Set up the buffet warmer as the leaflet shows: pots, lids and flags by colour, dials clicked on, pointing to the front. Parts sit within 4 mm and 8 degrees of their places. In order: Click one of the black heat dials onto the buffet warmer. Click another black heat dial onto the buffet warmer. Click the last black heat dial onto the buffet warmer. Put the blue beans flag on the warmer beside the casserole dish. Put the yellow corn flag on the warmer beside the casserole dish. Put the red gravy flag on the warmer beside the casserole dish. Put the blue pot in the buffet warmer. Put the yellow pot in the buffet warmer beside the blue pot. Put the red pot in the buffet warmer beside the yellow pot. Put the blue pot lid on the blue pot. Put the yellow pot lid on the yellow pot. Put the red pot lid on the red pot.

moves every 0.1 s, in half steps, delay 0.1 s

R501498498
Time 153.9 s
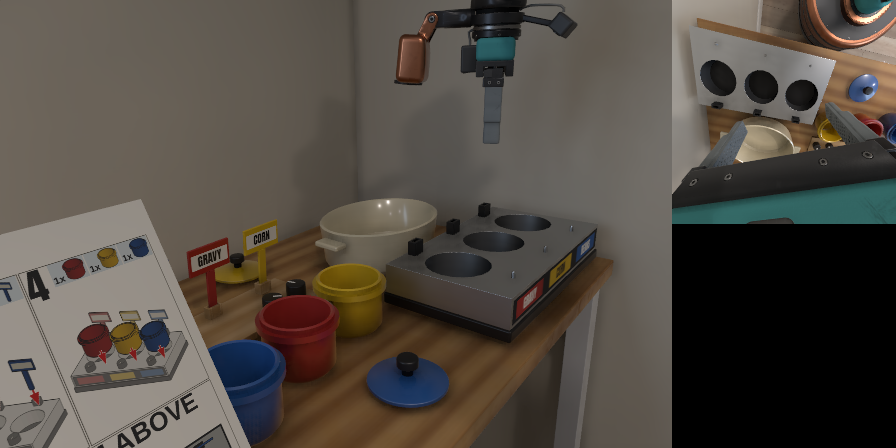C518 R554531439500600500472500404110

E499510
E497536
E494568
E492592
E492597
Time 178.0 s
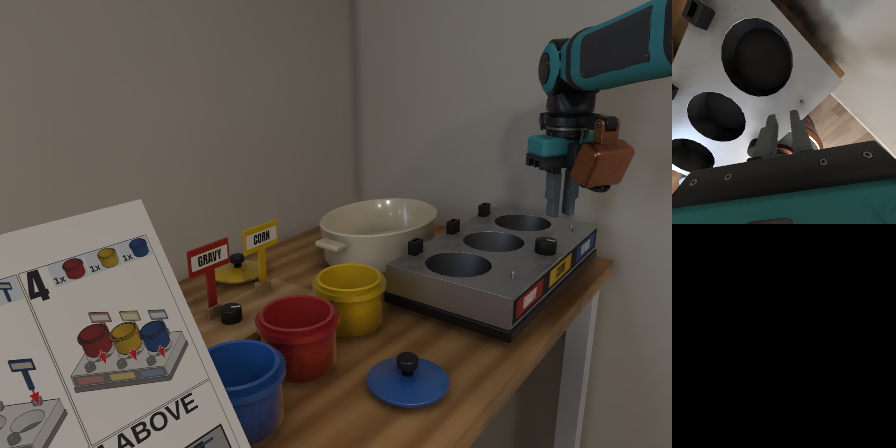C518 R587567457500600500597499523018

R373482447501480502500
R372484446501476502500
R372488446501472503500
R372488447501472503500
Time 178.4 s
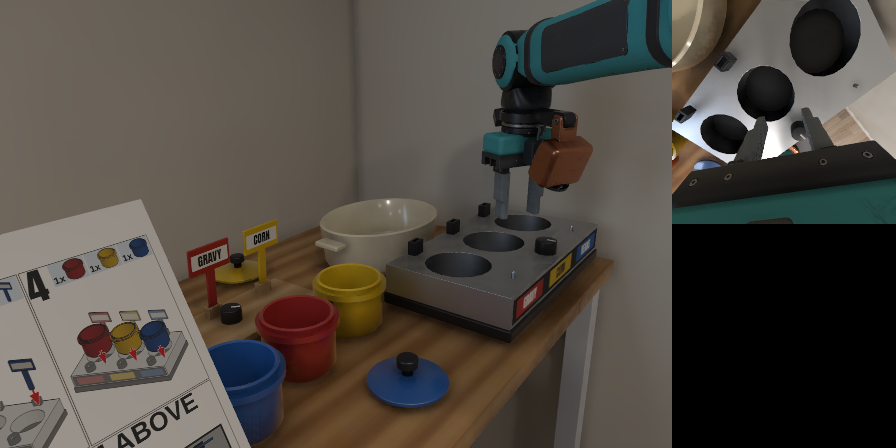C518 R566564449500600501594500533048

R372490447501472503500
R371492445501472503500
R371494445501472503500
R370496446503470504500
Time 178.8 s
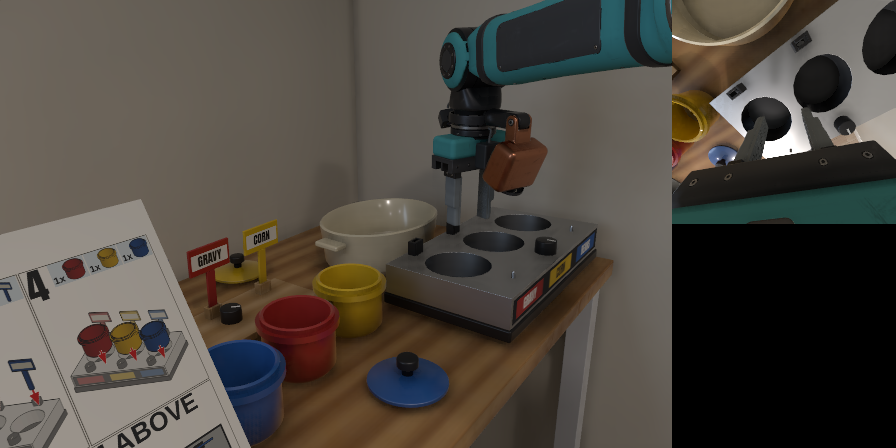C518 R545563440499600502588500548048

R371498447502470504500
R372498447502472504500
R372500445500472503500
R372500446500472503500
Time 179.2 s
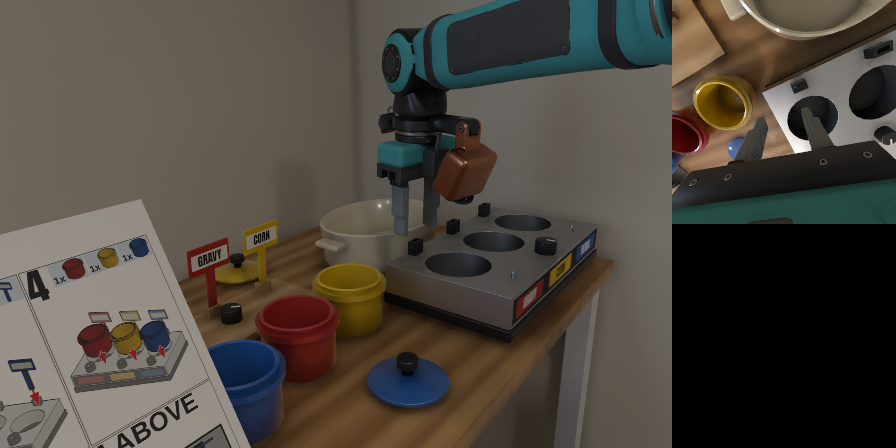C518 R523563431498600503579500561048

R370502446500472503500
R370504446503472503500
R370506447503472503500
R370508446501470504500
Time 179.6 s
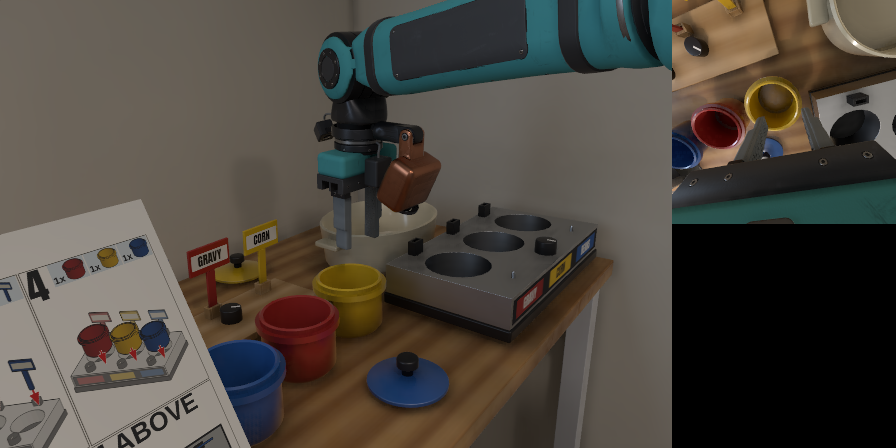C518 R502563423497600503568499573048

R372508447500470503500
R371512446500472503500
R371514448500474503500
R371518446501476504500
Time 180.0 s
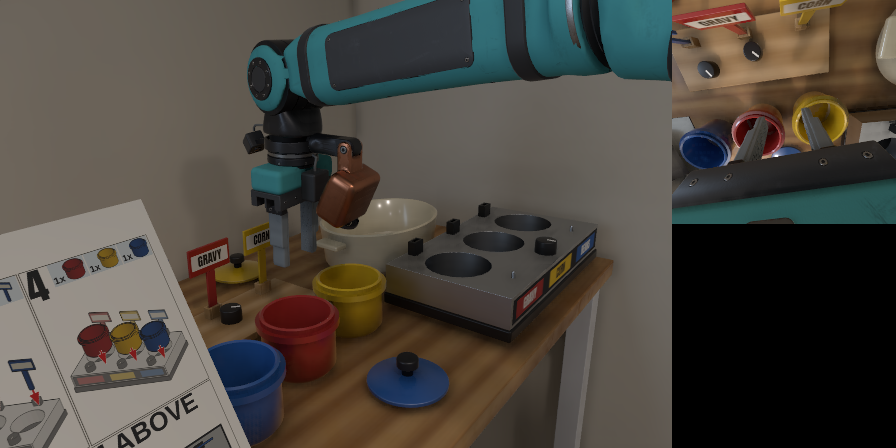C518 R480565414496600504555499583048

R373522446500480504500
R377528450501484502500
R393532457501488502500
R416534466
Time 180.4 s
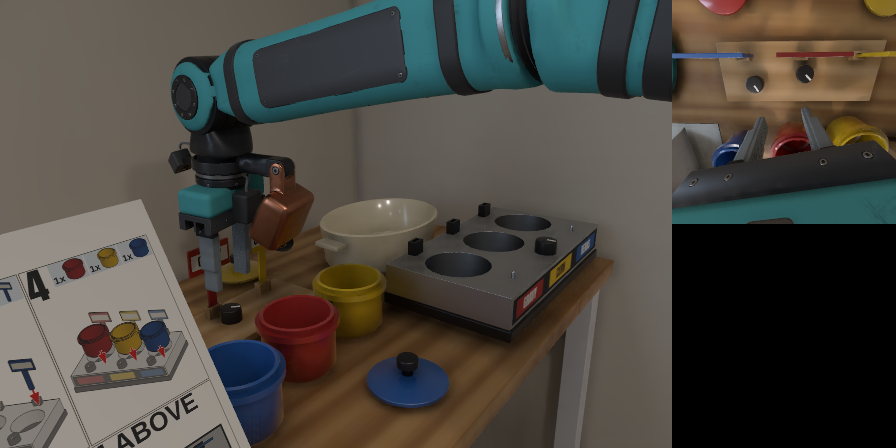C518 R459569406494600503545499589048

R445528478499496503500
R470522488
R486516493
R494510496
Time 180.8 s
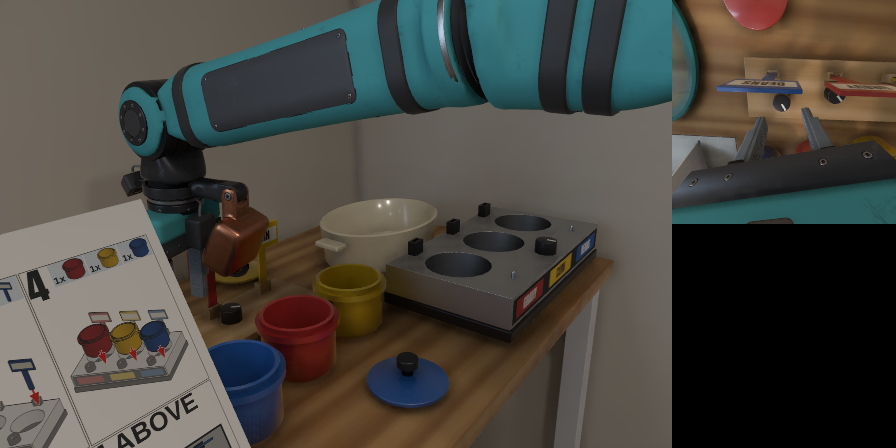C518 R448574402494600503542500591048

hold
hold
hold
hold
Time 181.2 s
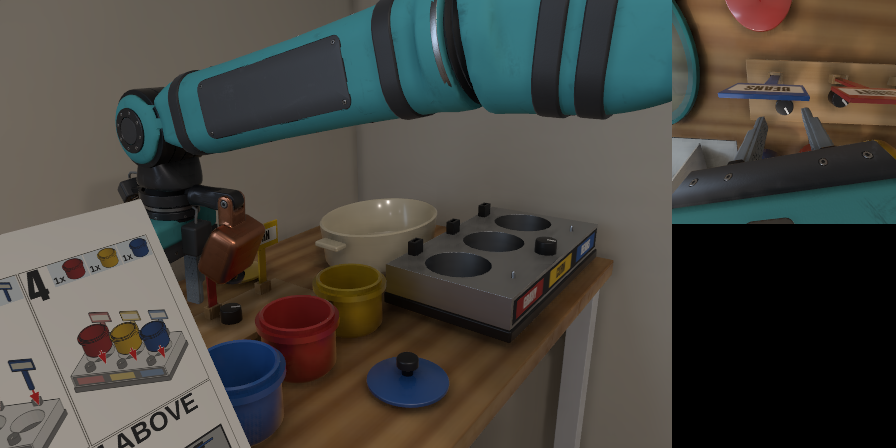C518 R447576401494600503542500591048

R504514498500500500494
R504532498
R504548498
R502554499
R500550500
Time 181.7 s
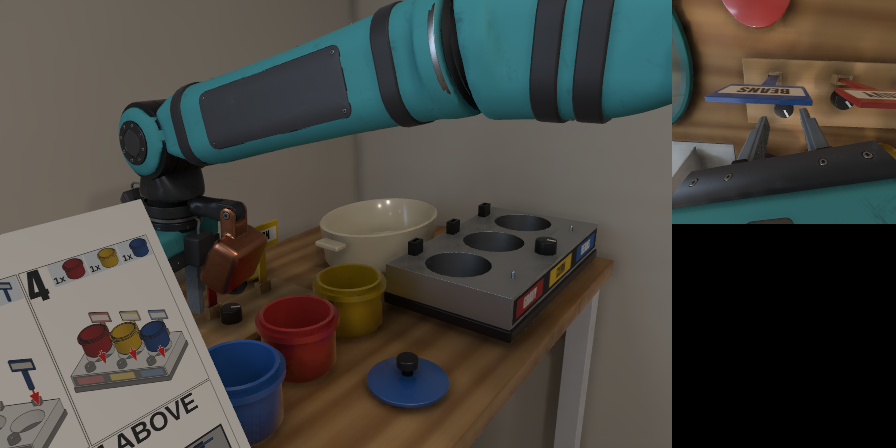C518 R447580401494600503542500591042

R500540500
R500528500
R501518497
hold
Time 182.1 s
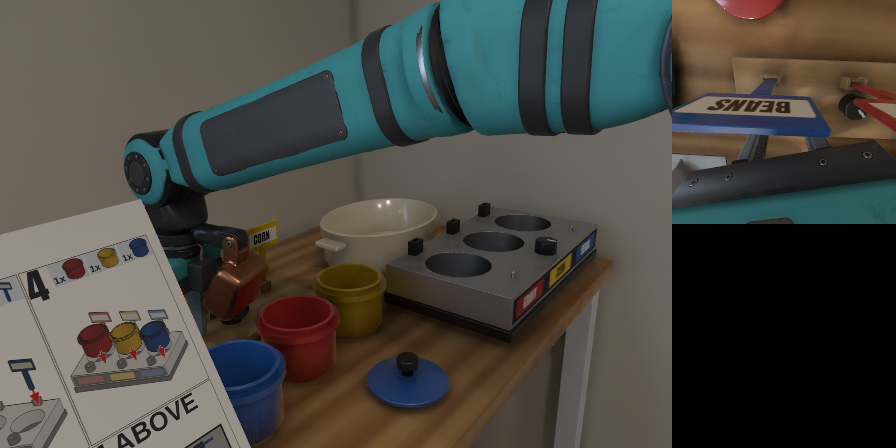C518 R447588402494600503542500591042

hold
hold
R502498499500502500476
hold
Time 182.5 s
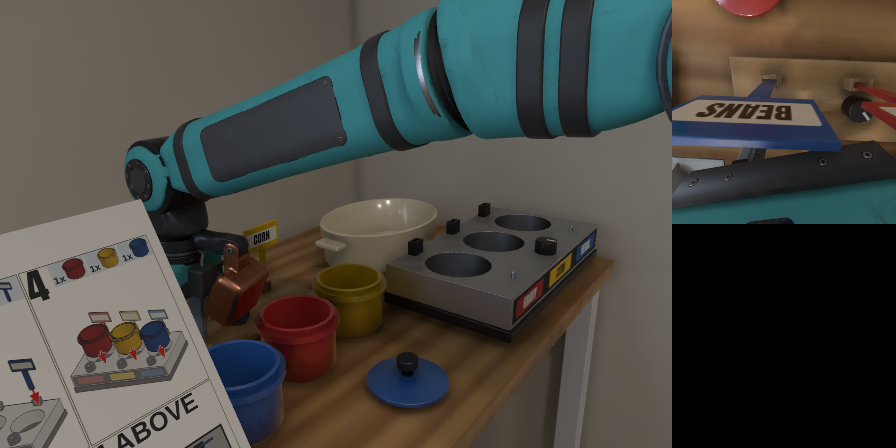C518 R447589402494600503542500591042

hold
hold
R501494497
R505472497
R514446498
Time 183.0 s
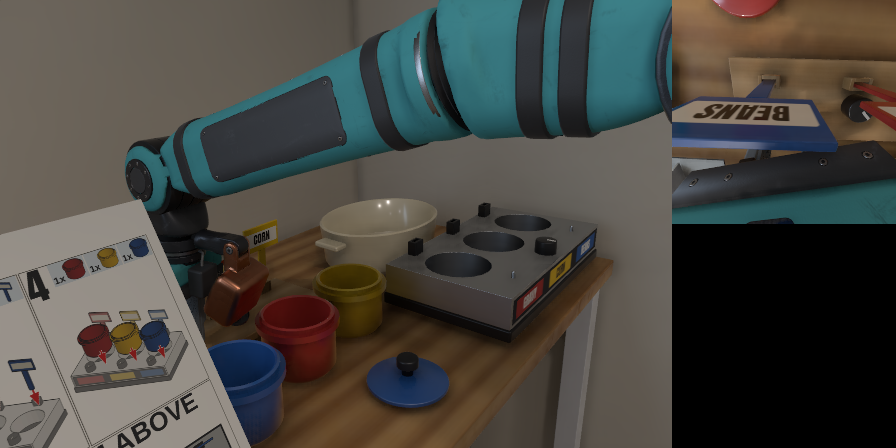C518 R447589402494600503543500590030

R543420502503504501500
R573408505500508500500
R602412509500512500500
R619422511500516500500
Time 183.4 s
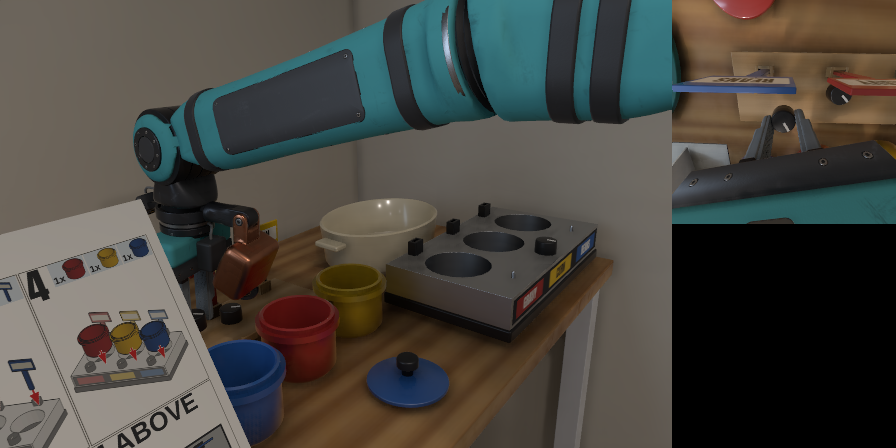C518 R452579402493600503544500590030

R628438513500520500500
R636450515502524499500
R639460516501524497500
R641468518501524497500
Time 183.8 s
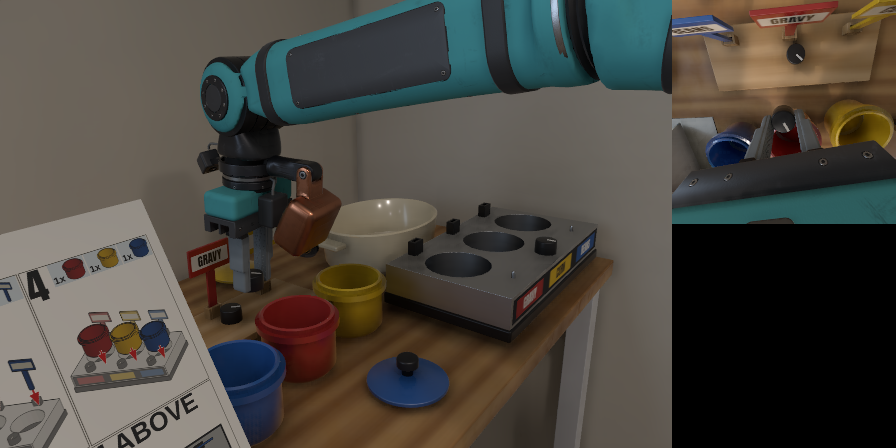C518 R472568405493600504553501585030

R642474517499524498500
R643480517500524500500
R645484516502524499500
R645488517502524499500
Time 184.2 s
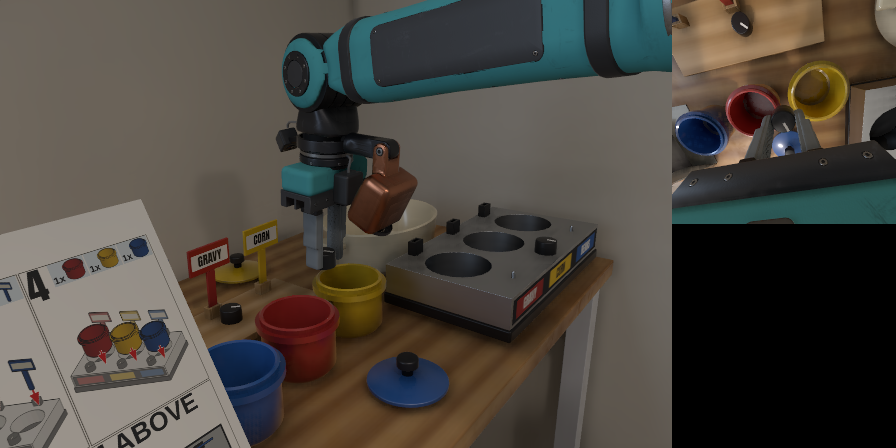C518 R496563408494600504564501576030

R645494517500524497500
R645498518500524497500
R646502519500524497500
R645506518501524499500
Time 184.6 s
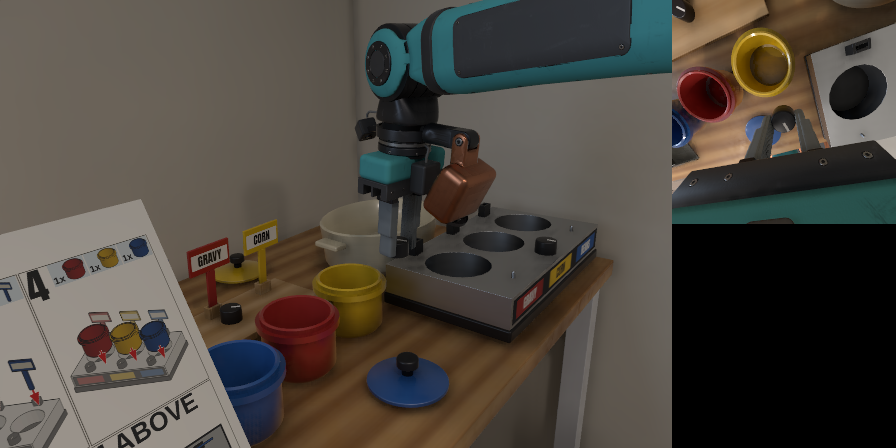C518 R520562411495600505574501567030

R645512518501520498500
R642520517501518498500
R625526516501512498500
R602532511501508498500
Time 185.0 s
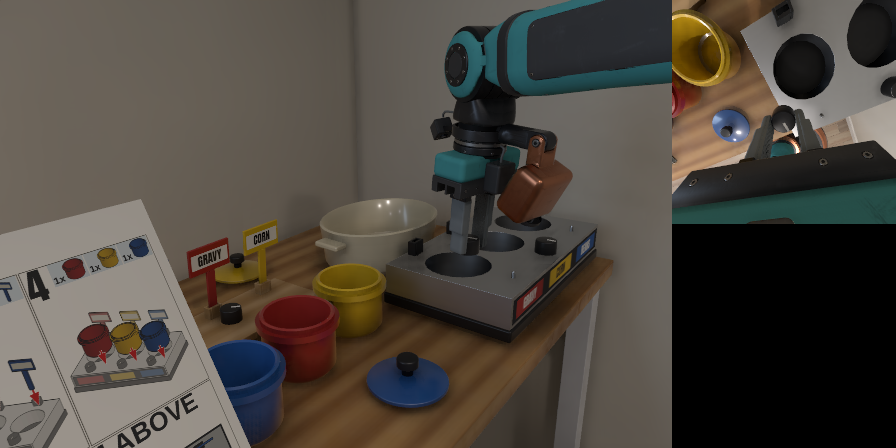C518 R543564414495600506582501558030

R568530507
R540526505
R518520502
R507514500
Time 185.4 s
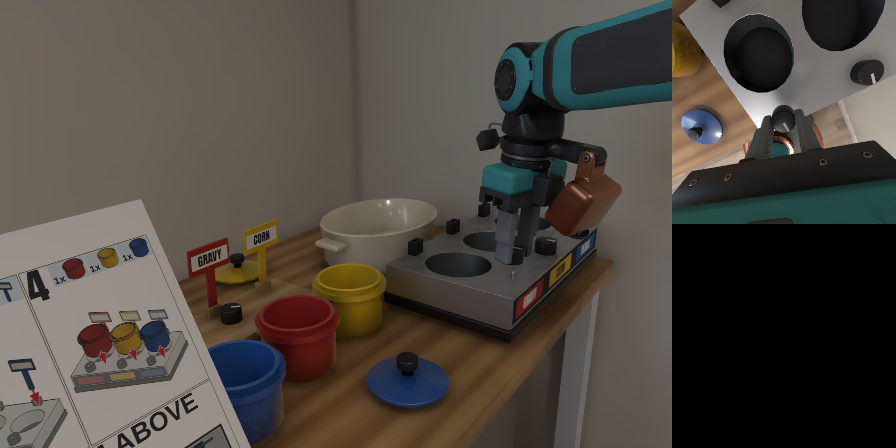C518 R557569416496600506584500555030

hold
hold
hold
hold
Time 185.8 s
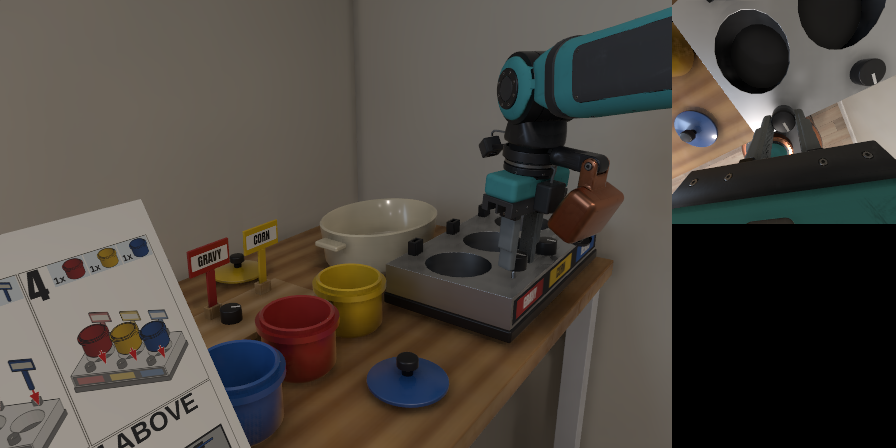C518 R558571416496600506584500555030

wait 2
R501502498
R501504498500498500500
R501508498
R501510498
R501512498
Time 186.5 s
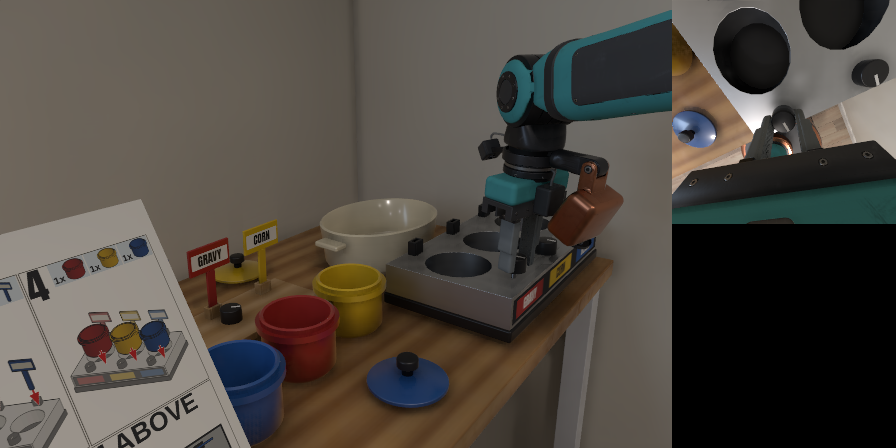C518 R558572416496600506583500555030

R501510498
R501510498
R501510498
R501510498
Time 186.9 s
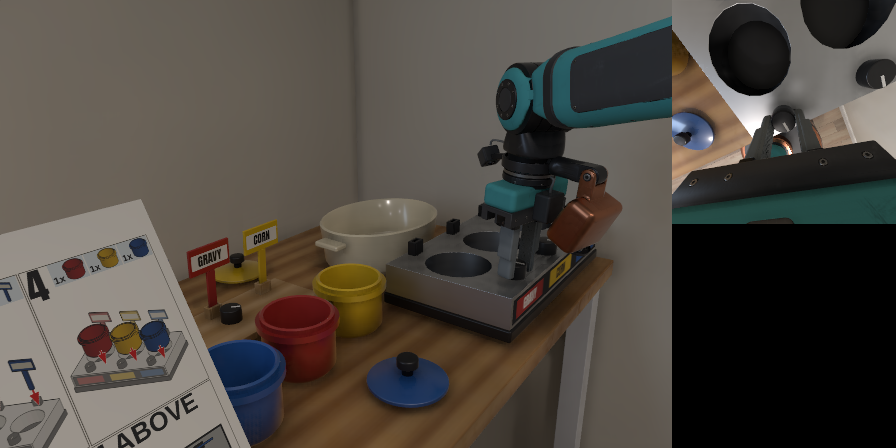C518 R558574416496600506583500555030

R501510498
R501516498
R501518498
R501518498
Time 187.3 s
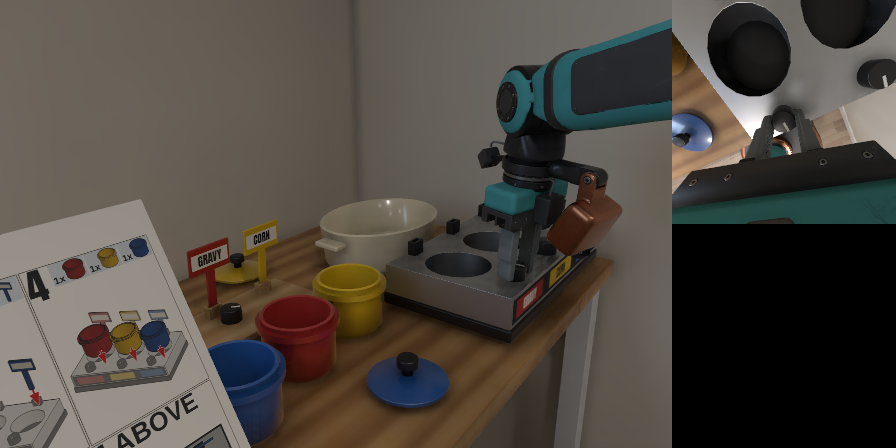C518 R558575416496600507583500555030

R501498498500500500500
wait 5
R502496497
R502494497
hold
hold
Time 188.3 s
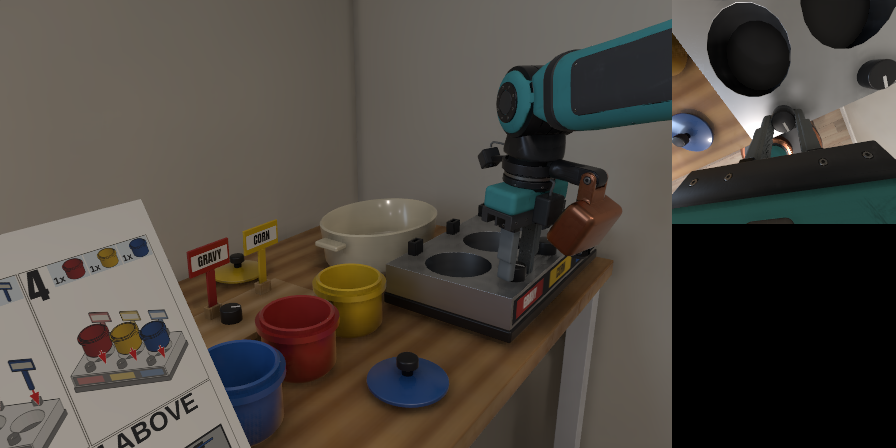C518 R558575416496600507583500555030

R502494497500500500514
hold
R502494497
hold
R501486498
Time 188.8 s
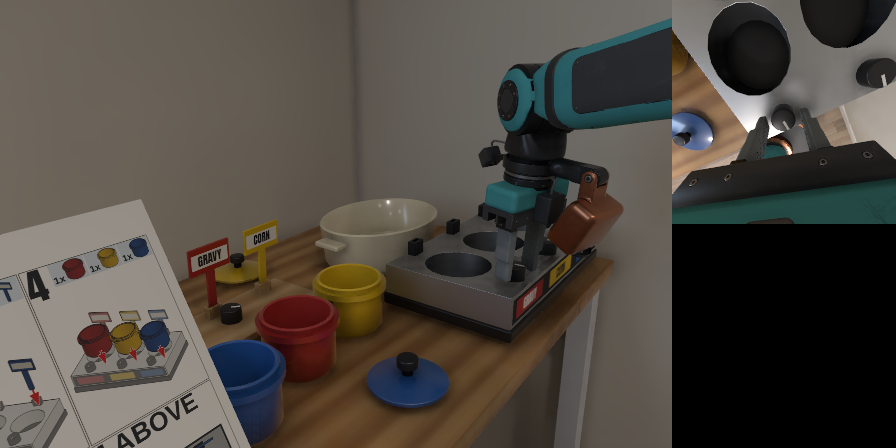C518 R558574416496600507583500555044

R501466498
R484448499
R455440499500498500500
R420446502500496500504
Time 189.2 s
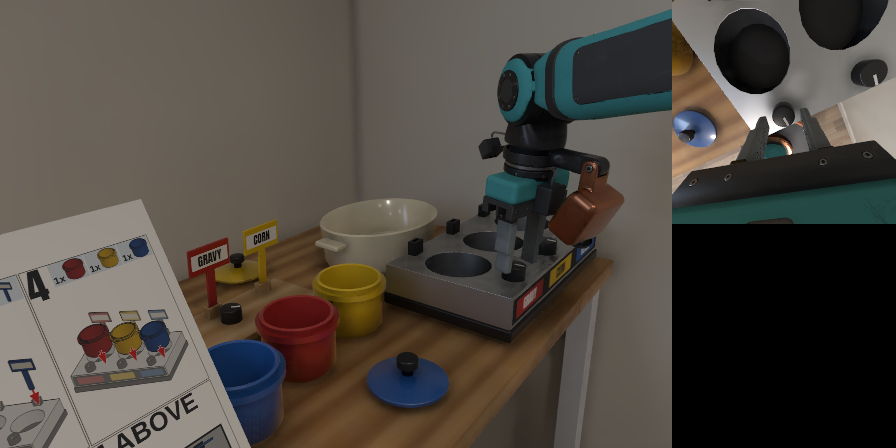C518 R557570416496600507583500555044

R390456503502492501500
R371468505501488503500
R361476504501484503500
R356484505500482503500
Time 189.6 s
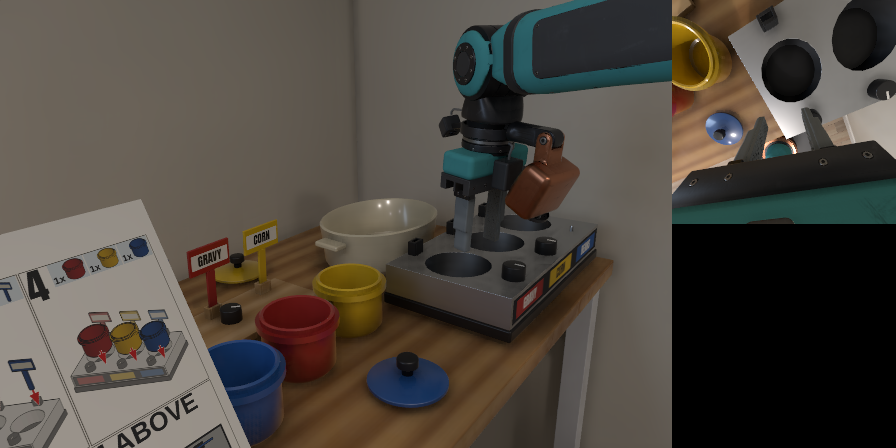C518 R541562417496600507581499558048

R355490503500482503500
R354496504502482504500
R356500504502482504500
R356506503502482504500
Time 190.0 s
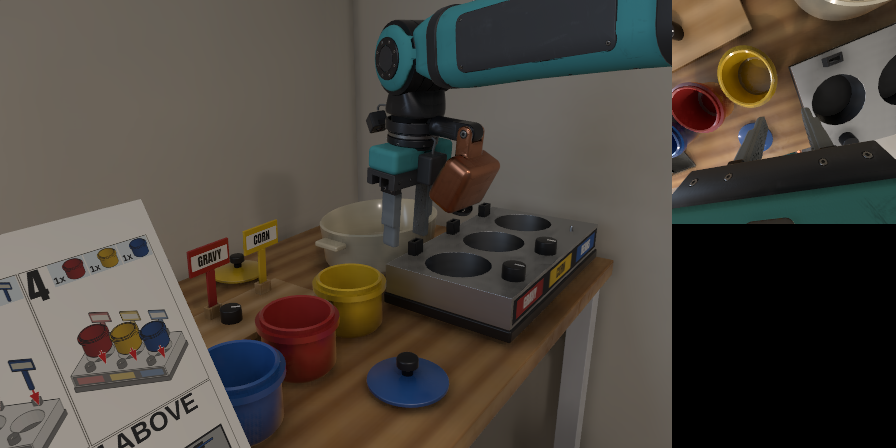C518 R517561418495600507575500566048

R354508504502482504500
R354514503501480501500
R356520504501480501500
R358528506501482501500
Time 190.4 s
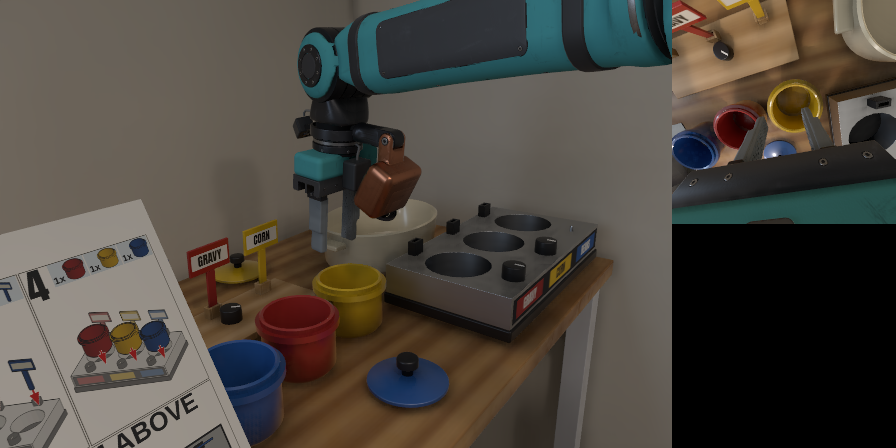C518 R493562419493600507568500573048

R362538506501484504500
R373546506501486504500
R394554505
R424552502501494502500
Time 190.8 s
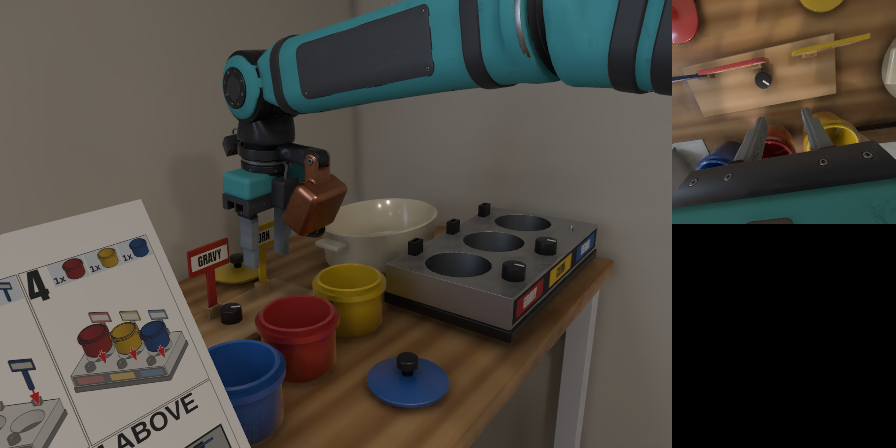C518 R470568420492599507560500580048

R454542502
R478528501
R493518500
R497512500
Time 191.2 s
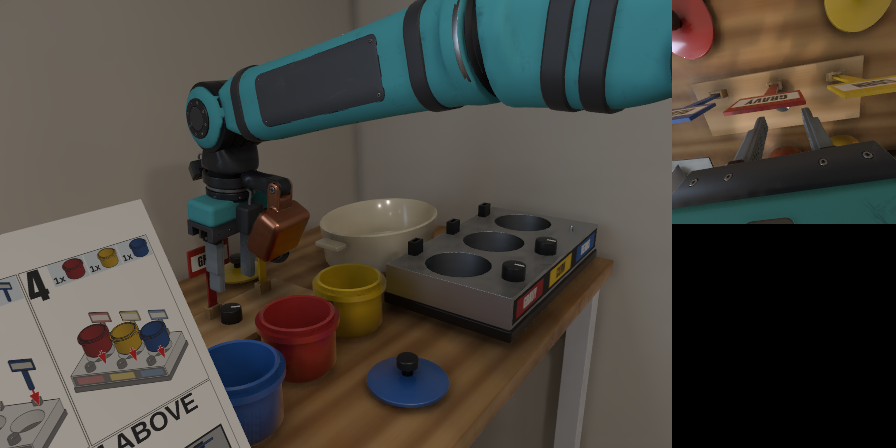C518 R460576421491599507558500581048

hold
hold
hold
hold
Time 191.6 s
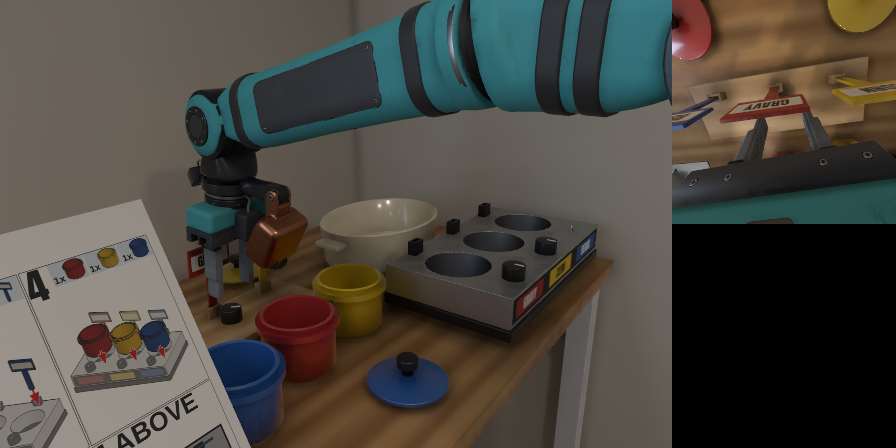C518 R459578421491599507558500581048

R499516498500500500494
R497538500
R496554501
R496554501
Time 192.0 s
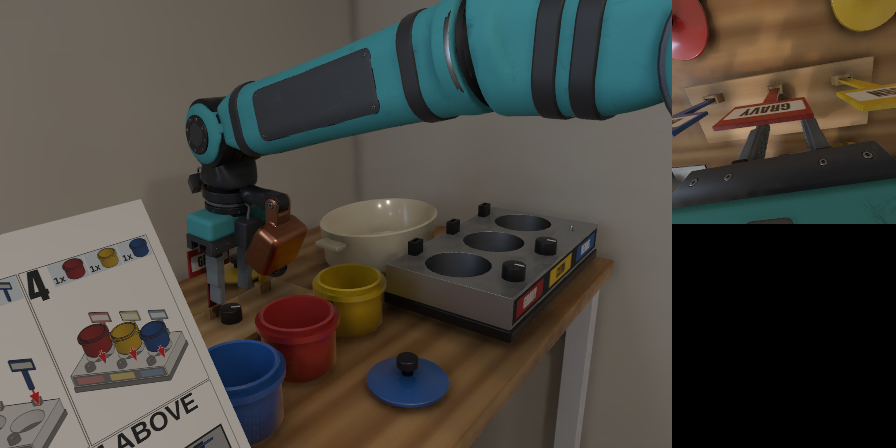C518 R459581421491599507558500581042

R497540500
R500526500
R500512500
hold
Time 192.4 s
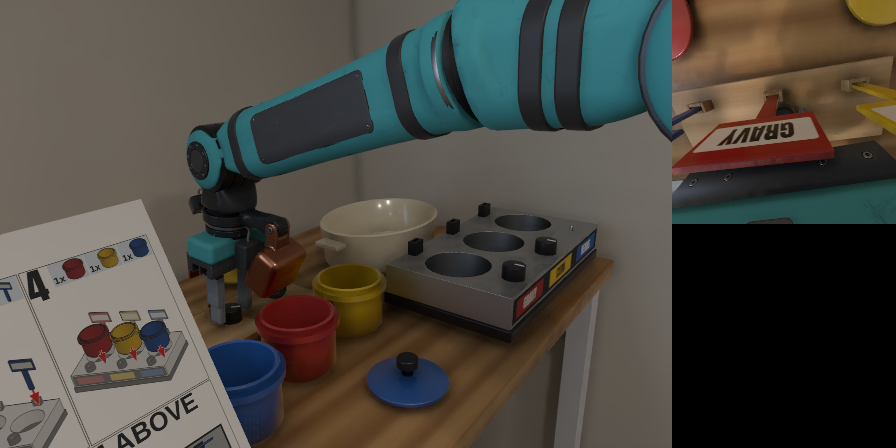C518 R458588422491599507558500581042

hold
R500498497500500500476
hold
hold
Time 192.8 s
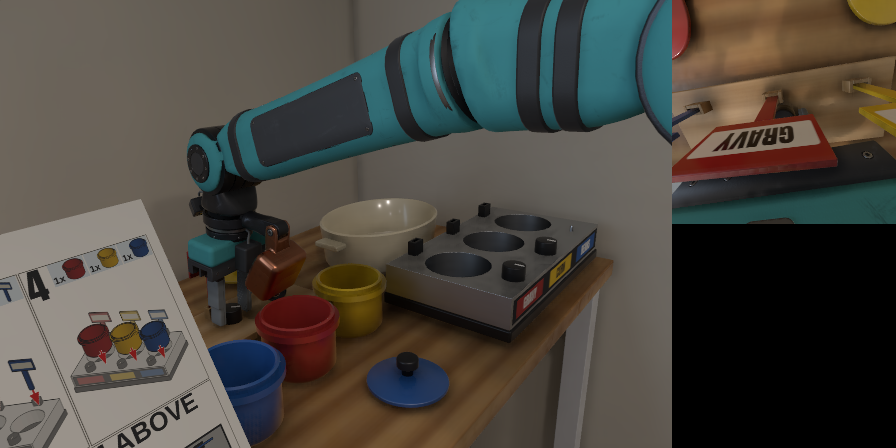C518 R458589422491599507558500581032

hold
R503492498
R505472497
R508444494
R509408491
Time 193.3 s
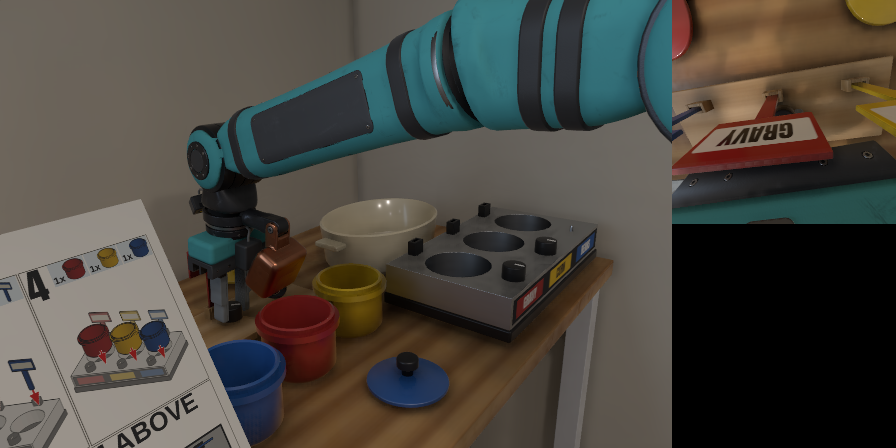C518 R458587422491599506558500581031

R513382491
R517366490
R525366494
R552382504500504500500
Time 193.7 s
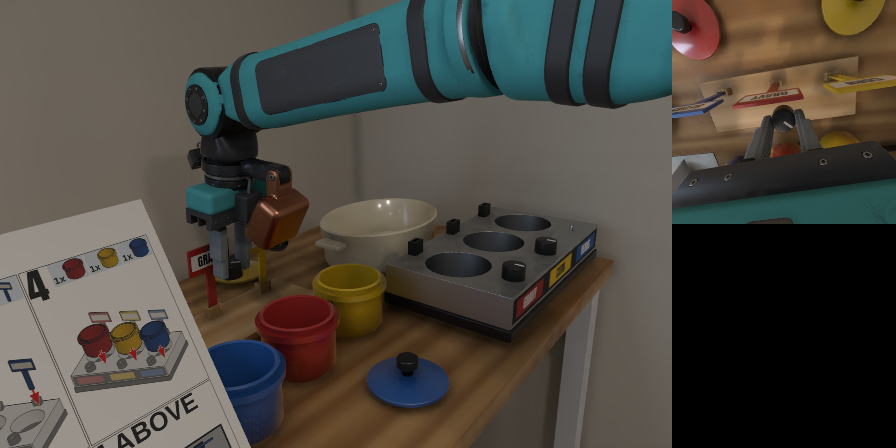C518 R460568421491599507558500581031

R582404515500506500500
R610432526501512502500
R625452532500516500500
R634466536500522500500
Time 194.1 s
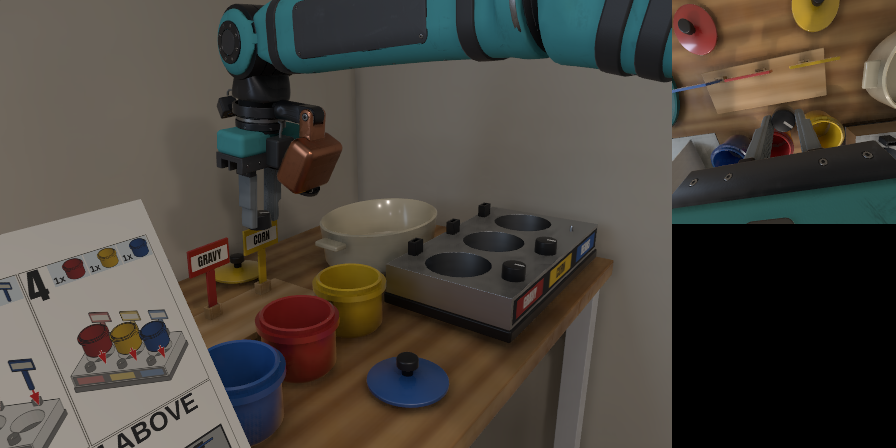C518 R474553424491599507562500579031

R635476537500526500500
R638482538500528500500
R639486538501528499500
R640490538500528497500
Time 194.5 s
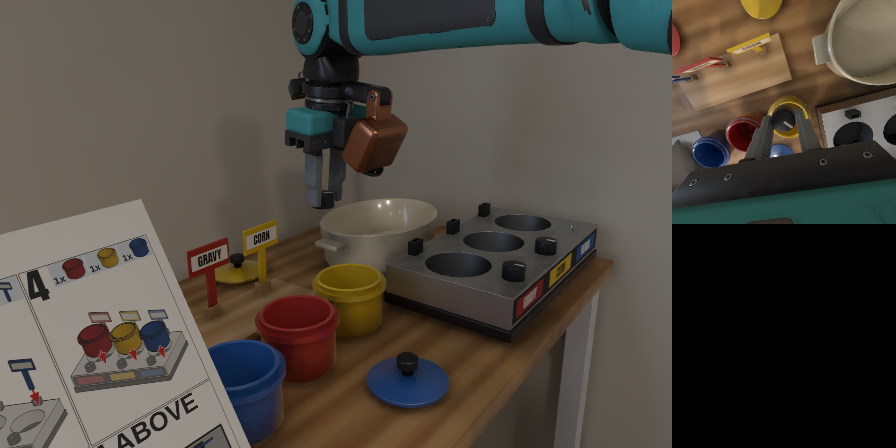C518 R496549430491599508572501569031

R639492538500528497500
R639494540501530498500
R639496540501530498500
R640498539501530498500
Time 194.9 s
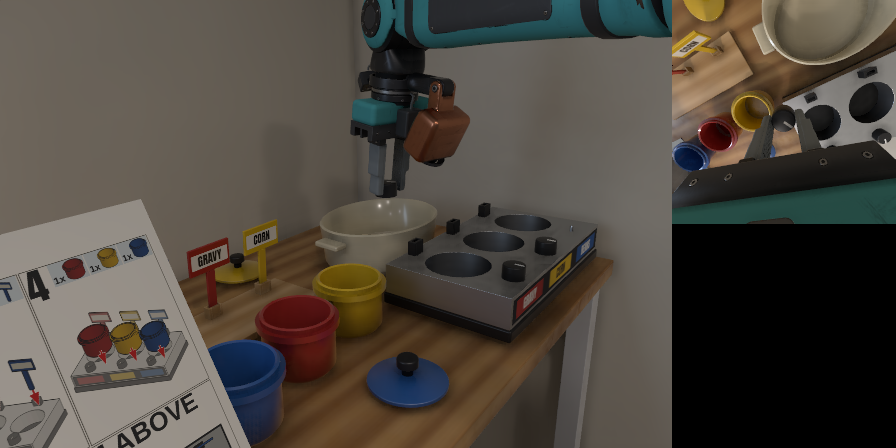C518 R519548437493599509582501557031

R640502539501528498500
R640504539501528498500
R640506540501528498500
R639508540501530498500
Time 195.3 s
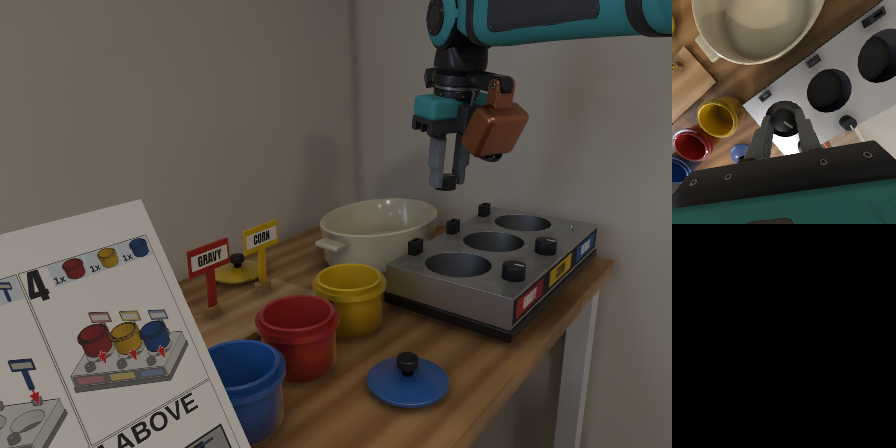C518 R542549444494599510591501542031

R638510539501530498500
R637514539501530498500
R639518539501528498500
R639524539501526498500
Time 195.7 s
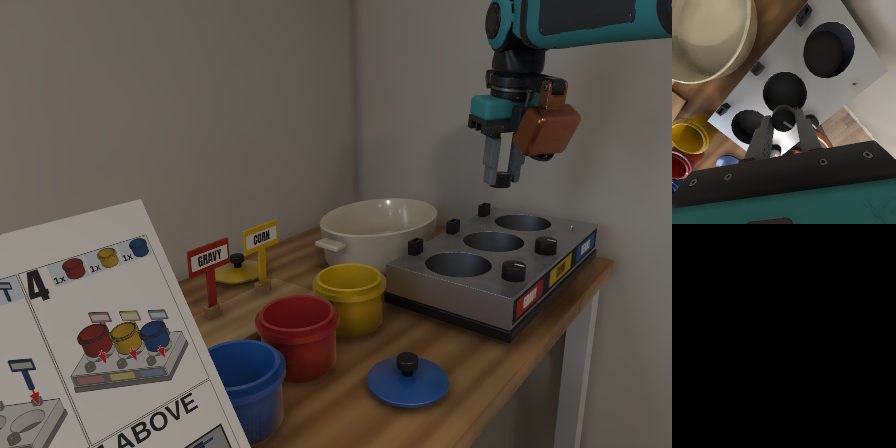C518 R564551451496599511596501527031

R637530539500526498500
R631542539500522500500
R620556536500518500500
R591570525500512498500
